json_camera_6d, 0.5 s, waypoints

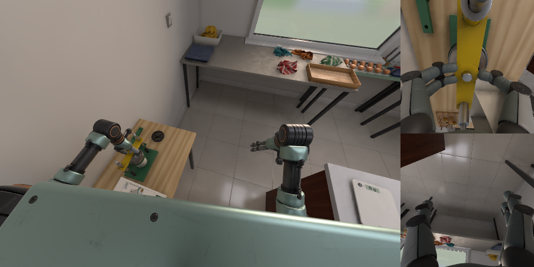R 328 73 639, 15 29 95, -98 -5 17, 126, tips 0 -75 146, 12 74 147, -12 74 147. L -377 109 736, -1 54 84, 96 23 -13, 30, tips 0 25 129, 12 -22 130, -12 -23 131. Base. Camera 843, 0 -53 -85
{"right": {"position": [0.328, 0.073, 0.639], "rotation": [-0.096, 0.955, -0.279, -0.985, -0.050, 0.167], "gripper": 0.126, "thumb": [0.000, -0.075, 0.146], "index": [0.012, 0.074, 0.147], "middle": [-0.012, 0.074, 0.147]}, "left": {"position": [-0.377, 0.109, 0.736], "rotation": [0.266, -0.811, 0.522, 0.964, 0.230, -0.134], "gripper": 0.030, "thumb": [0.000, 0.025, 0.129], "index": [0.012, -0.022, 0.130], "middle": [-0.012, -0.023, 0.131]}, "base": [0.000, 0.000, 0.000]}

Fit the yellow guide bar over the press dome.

{"right": {"position": [0.328, 0.073, 0.639], "rotation": [-0.096, 0.955, -0.280, -0.985, -0.050, 0.167], "gripper": 0.126, "thumb": [0.000, -0.075, 0.146], "index": [0.012, 0.074, 0.147], "middle": [-0.012, 0.074, 0.147]}, "left": {"position": [-0.376, 0.111, 0.738], "rotation": [0.266, -0.811, 0.521, 0.964, 0.230, -0.134], "gripper": 0.015, "thumb": [0.000, 0.015, 0.125], "index": [0.012, -0.014, 0.127], "middle": [-0.012, -0.014, 0.127]}, "base": [0.000, 0.000, 0.000]}
